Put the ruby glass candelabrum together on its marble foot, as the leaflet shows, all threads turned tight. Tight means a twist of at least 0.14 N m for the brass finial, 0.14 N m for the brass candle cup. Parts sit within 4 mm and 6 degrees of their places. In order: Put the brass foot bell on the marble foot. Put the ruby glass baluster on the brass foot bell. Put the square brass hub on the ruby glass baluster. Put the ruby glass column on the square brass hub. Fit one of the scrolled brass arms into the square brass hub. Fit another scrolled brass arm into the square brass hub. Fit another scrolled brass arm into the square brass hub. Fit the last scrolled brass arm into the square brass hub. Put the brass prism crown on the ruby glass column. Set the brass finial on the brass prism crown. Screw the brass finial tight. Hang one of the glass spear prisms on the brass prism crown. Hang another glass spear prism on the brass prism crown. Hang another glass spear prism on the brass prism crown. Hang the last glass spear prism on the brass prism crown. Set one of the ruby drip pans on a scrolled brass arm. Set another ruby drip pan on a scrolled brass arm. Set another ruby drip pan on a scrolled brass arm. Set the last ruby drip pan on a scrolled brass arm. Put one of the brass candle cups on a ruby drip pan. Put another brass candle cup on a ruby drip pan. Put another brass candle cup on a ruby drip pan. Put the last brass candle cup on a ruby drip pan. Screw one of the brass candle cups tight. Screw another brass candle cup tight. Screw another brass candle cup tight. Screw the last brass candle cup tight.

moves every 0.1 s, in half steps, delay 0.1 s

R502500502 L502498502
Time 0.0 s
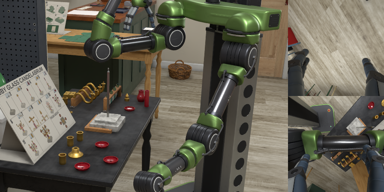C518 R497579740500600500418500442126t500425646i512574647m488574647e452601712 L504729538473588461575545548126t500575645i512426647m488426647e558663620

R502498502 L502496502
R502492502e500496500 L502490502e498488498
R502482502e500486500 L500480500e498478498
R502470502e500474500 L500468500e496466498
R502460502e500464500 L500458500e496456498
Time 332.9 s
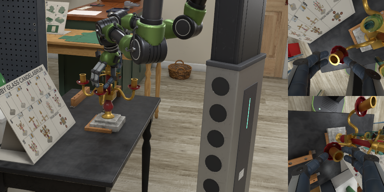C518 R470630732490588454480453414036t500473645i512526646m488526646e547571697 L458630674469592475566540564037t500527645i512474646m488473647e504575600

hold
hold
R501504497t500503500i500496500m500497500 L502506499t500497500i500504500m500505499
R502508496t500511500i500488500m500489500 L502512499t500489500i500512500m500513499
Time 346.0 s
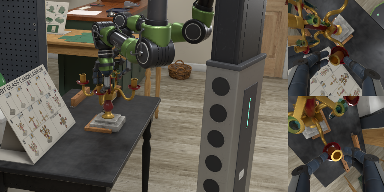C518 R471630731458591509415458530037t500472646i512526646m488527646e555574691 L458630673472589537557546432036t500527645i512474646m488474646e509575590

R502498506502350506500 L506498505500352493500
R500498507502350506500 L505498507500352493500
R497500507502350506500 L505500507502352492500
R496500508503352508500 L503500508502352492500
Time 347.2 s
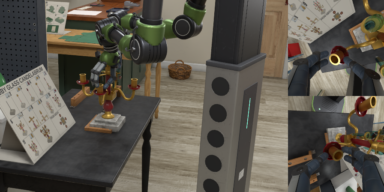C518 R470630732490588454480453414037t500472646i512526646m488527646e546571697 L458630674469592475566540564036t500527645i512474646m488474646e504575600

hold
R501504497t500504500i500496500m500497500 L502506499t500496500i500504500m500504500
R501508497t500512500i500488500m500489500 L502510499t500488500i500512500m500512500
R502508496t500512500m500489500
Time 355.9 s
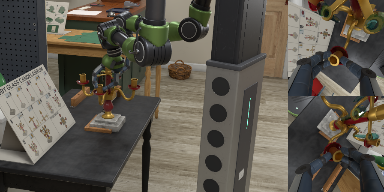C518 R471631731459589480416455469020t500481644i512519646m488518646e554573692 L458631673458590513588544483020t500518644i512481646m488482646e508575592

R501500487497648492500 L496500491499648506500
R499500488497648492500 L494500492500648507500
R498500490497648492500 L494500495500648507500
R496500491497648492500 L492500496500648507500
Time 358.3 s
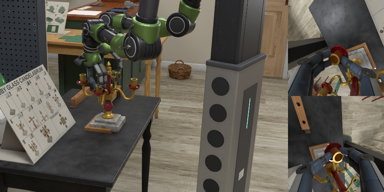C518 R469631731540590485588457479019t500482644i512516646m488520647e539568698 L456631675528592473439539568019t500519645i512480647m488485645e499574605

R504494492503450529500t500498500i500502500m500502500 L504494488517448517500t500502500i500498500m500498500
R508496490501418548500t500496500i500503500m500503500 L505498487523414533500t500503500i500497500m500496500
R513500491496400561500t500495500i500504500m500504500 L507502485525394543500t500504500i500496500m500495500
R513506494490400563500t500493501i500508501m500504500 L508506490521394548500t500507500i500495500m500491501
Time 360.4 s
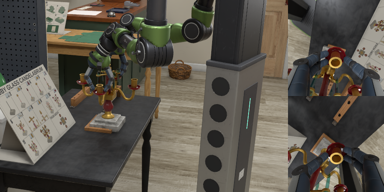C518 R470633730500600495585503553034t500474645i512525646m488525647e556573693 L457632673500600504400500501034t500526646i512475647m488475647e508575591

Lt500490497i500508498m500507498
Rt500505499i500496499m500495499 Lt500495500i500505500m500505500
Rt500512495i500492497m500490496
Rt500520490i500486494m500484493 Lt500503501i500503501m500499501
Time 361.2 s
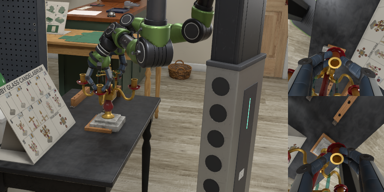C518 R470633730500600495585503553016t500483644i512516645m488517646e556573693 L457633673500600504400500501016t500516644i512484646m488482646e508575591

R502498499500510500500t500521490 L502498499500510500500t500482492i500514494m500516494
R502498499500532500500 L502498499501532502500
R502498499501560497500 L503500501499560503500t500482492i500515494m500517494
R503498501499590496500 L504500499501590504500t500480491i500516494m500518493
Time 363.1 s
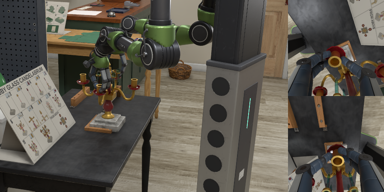C518 R470632731499600495598500480019t500482644i512514645m488523647e562575687 L457633674500600505428497569022t500519644i512479647m488481646e512575584

Ri500515501 Lt500507501m500492501
Rt500494501i500515501m500503499 Lm500494501
Rt500497501i500510501m500500499
R502496499i500501501 L502496499t500501500
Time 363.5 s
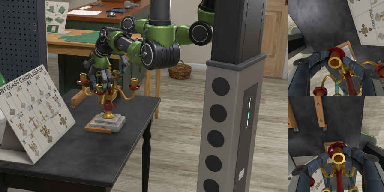C518 R469633730499600495598500480037t500474645i512528646m488527647e562575687 L457633674500600505428497569036t500526645i512474647m488474647e512575584

R503480498i500497501 L503480498t500501500
R502458499503498501500 L502458499
R503442498507488500500 L500440500504488495500
R505434497516472501500 L495434503508472490500
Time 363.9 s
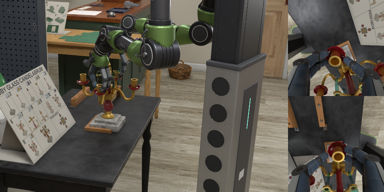C518 R469629730499600495598500480037t500472645i512527647m488527646e563575687 L457629674500600505428497569037t500527645i512473647m488473647e512575584

R508442494524452500500 L490442507515450483500
R509452492533436502500 L486452512520434476500
R509464489537426501500 L481464515525424473500
R511470488540422501500 L478472518525420470500
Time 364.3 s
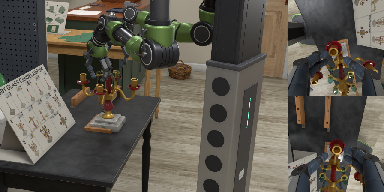C518 R470620730498600509600501507037t500472645i512527647m488527646e565575685 L455620675508599514412500547037t500527645i512473647m488473647e511575586

R512478486540420501500 L474478518525418470500
R512482486540420501500 L474482518524418471500
R511486485539420500500 L472486519522416472500
R510486486540420501500 L472488519522416472500
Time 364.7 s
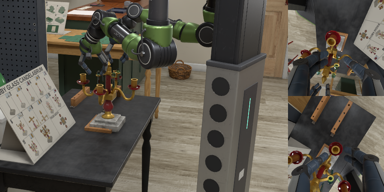C518 R472616729488595529586495550037t500472645i512527647m488527646e571575682 L451616679513593534401513503037t500527645i512473647m488473647e509575590

R510488483539420500500 L472490519522416472500
R510490483540420501500 L472492519523418474500
R510492483539420500500 L472492519523418474500
R509492482540420501500 L472494519521418474500
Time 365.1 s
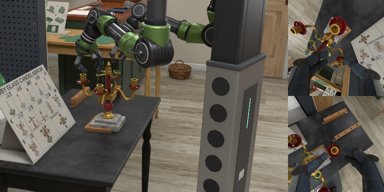C518 R473614726472587541556480581037t500472645i512526647m488527646e576575680 L446614683507586551413530460037t500527645i512473647m488473647e507575593

R509492482539418500500 L474494518521416474500
R510492479540418501500 L472494519521416474500
R510494479539418500500 L474494518521416474500
R508494477539420500500 L474496518519416472500
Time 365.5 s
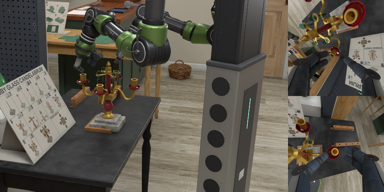C518 R474613723452577542515460591037t500472645i512526647m488527646e581575677 L441614686492579561446548431037t500527645i512473647m488473647e505575596

R508494477537420501500 L474494518518416473500
R508494477537420501500 L475496517518416473500
R508494477537418501500 L477496519516416474500
R509496474537418501500 L478496518516416474500
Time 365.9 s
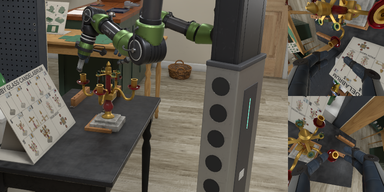C518 R475612720434569531476442577037t500472645i512526647m488527646e583574676 L436613690474575561492561421037t500527645i512473647m488473647e501575601

R511496473536418502500 L478496518516416477500
R511498473536418502500 L480496516514414478500
R512496475536416502500 L483496517514414478500
R512496475536416502500 L486496515514414478500
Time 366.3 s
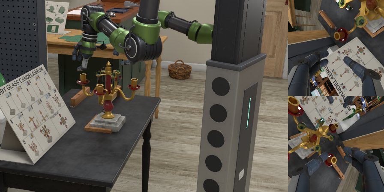C518 R476611715423563510447428545037t500472645i512526647m488527646e584574675 L432612693457575551536566434037t500527645i512473647m488473647e498573607

R512496475534416500500 L490496517512414479500
R513498474533418502500 L491496516511412480500
R513498474533418502500 L496496515511412480500
R513498474533416502500 L497496517510412483500
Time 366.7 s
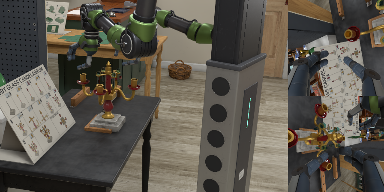C518 R478611711424563485436423502037t500472645i512526647m488527646e583574675 L429612695445577531569563466037t500527645i512473647m488473647e494572613

R513498474533416502500 L500496514510412483500
R513498474530416501500 L501498516509412482500
R516500474530416501500 L501496516509412482500
R517500476529414499500 L501498516509412482500
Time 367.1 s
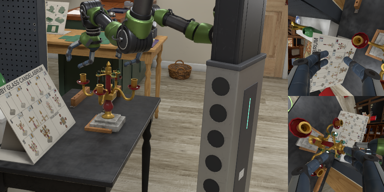C518 R480611706436567463447426459037t500472645i512526647m488527646e580575677 L429612698443582506582556508037t500527645i512473647m488473647e490569621

R517500476529414499500 L504498517507412483500
R516498477527414501500 L506498515507412483500
R516500477527414501500 L507498517506412484500
R516500477526414499500 L507498517505412482500
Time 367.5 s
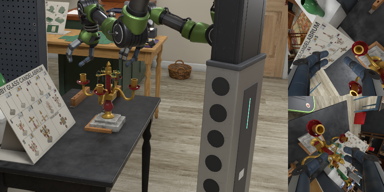C518 R483611702458574448475435428037t500472645i512526647m488527646e577575679 L430612700455588483572547550037t500527645i512473647m488473647e486565628

R514502478526414499500 L508500519503412483500
R515502480525414497500 L508502519504412485500
R515502480523414498500 L509504520501412487500
R515502480523414498500 L509506520499412488500
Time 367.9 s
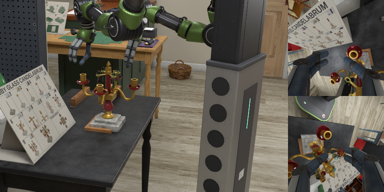C518 R486612699486582445514447417037t500472645i512526647m488527646e574575681 L431612703476591467542541581037t500527645i512473647m488473647e482561634

R513506481523414498500 L511510519498410490500
R515508483522414497500 L511514519497410492500
R513512484521414495500 L511522519495410493500
R511516485521414495500 L510528518495414493500
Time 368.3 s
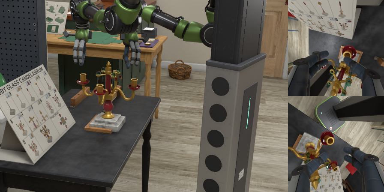C518 R489613696512589456553456427037t500472645i512526647m488527646e571575682 L433615706501591459500541591037t500527645i512473647m488473647e478556640

R511522488521412495500 L508540511497432495500
R509530489520416494500 L506544505498454497500
R508538490517434496500 L506536501
R505544494510456498500
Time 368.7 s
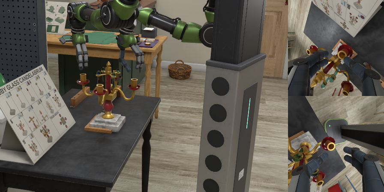C518 R491617695532592478581461456037t500472645i512526647m488527646e571575683 L435621709519590460468544584037t500527645i512473647m488473647e476553643

R505536497504478499500
hold
L502498499500500500500
hold
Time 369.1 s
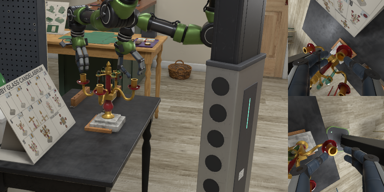C518 R492623695536592486586461467037t500472645i512526647m488527646e571575682 L435623709520590461466544583037t500527645i512473647m488473647e476553643

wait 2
R501498497
hold
R499498496 L502498496
hold
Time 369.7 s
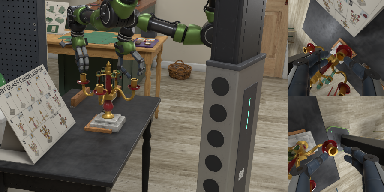C518 R491623695536592486586462467037t500472645i512526647m488527646e571575682 L435623709520590460466544583037t500527645i512473647m488473647e476553643

hold
hold
R498514501499498498500 L502514503
R498530504 L501528509
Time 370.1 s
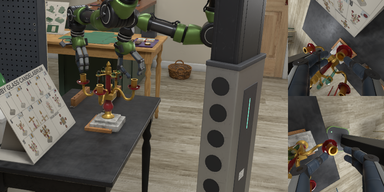C518 R491623695536592486586461467037t500472645i512526647m488527646e571575682 L435623709520590460466544583037t500527645i512473647m488473647e476553643

R498542504 L501540509498500501500
R499542503 L501540504
R500530500 L502528499
L502514499
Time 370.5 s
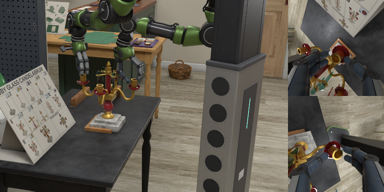C518 R490630696537592485586460468037t500472645i512526647m488527646e570575683 L435630710520589459466545583037t500527645i512473647m488473647e474550647

hold
hold
hold
hold
R502504499t500508500i500491500m500492500 L501504497t500492500i500509500m500509500
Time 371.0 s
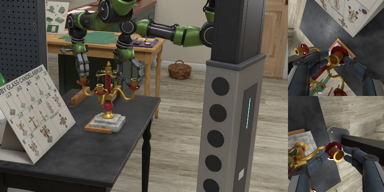C518 R491630695536592485586461468037t500472645i512526647m488527646e571575682 L435630710519589460466545583037t500527645i512473647m488473647e474549647

R503508498t500512500i500488500m500489500 L501508497t500488500i500512500m500512500
R503508498t500511500i500489500m500489500 L502508496t500491500i500508500m500509500
Rt500500499i500499499m500500499 Lt500496499i500503499m500504499
Rt500502498i500498498m500498499 Lt500494497i500505497m500505497
